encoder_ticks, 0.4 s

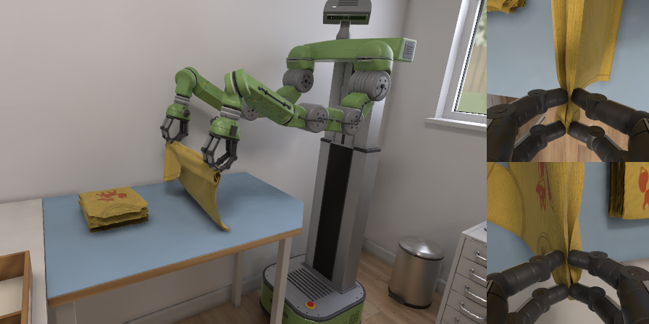R joints 1 41 34 44 132 132 131, 713 -207 1017, 25 0 -97, 97 0 25, 0, tips 18 -10 144, 18 7 143, -18 8 143, -18 -6 143. L joints -3 38 44 33 135 126 138, 711 166 1016, 24 0 -97, -97 0 -24, 0, tips 18 9 143, 18 -7 142, -18 -8 143, -18 8 143. Torso joints 698. Base. Camera 1133 945 1282, -54 -80 -27, -84 54 7
2059,2512,2435,2551,3551,3545,3538,0,18,-10,144,18,7,143,-18,8,143,-18,-6,143,2012,2479,2554,2426,3583,3483,3622,0,18,9,143,18,-7,142,-18,-8,143,-18,8,143,698,0,0,2048

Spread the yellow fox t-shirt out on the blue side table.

2060,2576,2418,2557,3542,3563,3526,0,18,18,127,18,-29,117,-18,-30,116,-18,29,116,2013,2540,2557,2406,3579,3485,3620,0,18,-16,127,18,28,117,-18,29,116,-18,-29,117,697,0,0,2048
